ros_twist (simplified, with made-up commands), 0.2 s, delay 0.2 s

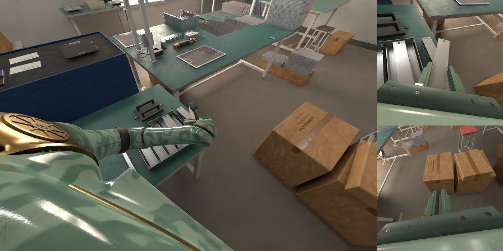R 528 -337 228, 80 -13 -58, -16 -99 0, 9. L 501 255 84, 60 52 -61, 65 -76 0, 37. Base. Head 35 52. Camera 145 42 573, 50 35 -79, 57 -82 0

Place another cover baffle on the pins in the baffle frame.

right_twist: {linear: {x: 0.000, y: 0.000, z: 0.000}, angular: {x: 0.00, y: 0.00, z: 0.00}}
right_gripper: {position: 0.009}
left_twist: {linear: {x: 0.000, y: 0.000, z: 0.000}, angular: {x: 0.00, y: 0.00, z: 0.00}}
left_gripper: {position: 0.027}
cmd_vel: {linear: {x: 0.067, y: -0.159}, angular: {z: 0.58}}
head: {pan: 0.00, tilt: 0.00}
